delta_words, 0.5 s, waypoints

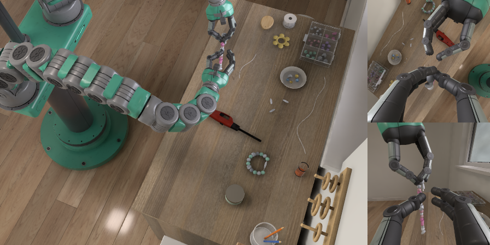R 101 1159 825, 36 5 93, 93 0 -36, 10, tips 0 -14 145, 12 12 147, -12 12 147. L 103 1128 877, 21 94 -28, -97 18 -13, 1, tips 0 16 145, 12 8 141, -12 -10 148. Camera 1420, -4 90 43, 100 4 0

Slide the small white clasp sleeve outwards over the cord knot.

R right 5 down 1 away 14 tipaway 0 open 1t500500500i500500500m500500500 L ccw 1 close 1t500484493i500502499m500527486
